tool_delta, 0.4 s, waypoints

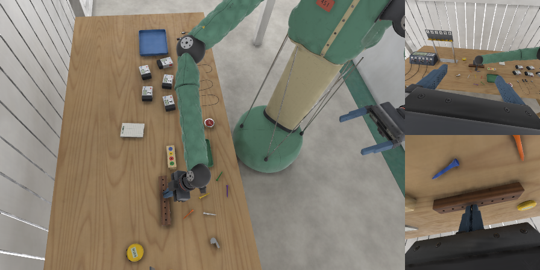R -78 1069 316, -59 80 -10, 17 0 -99, 3. L 470 622 367, -91 35 -21, -15 18 97, 110. Camera 1116, 6 87 49, 100 -6 0

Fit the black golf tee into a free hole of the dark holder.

R504500504500500501497 L500501500500500500500
